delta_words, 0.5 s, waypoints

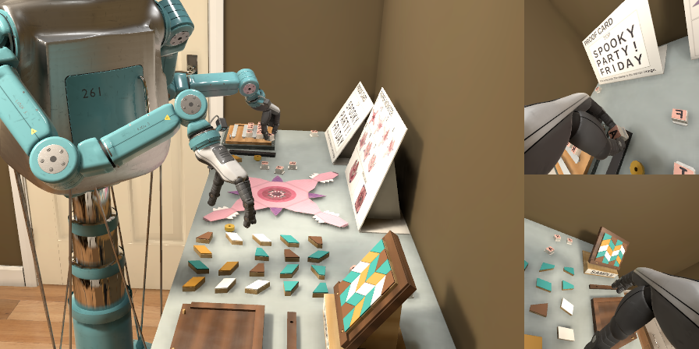R -51 535 1109, 0 100 0, 71 0 -71, 96, tips 15 -12 123, 21 106 124, 4 106 125. L 42 644 1924, 0 100 -1, -63 0 -78, 9, tips 15 -30 124, 16 -63 125, 7 -45 63. Base. Camera 733, 1 38 93, 100 -3 0

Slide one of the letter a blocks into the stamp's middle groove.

R right 0 L left 64 down 16 away 112 ccw 33 close 9t501485496i501515495m500500500 B500500500
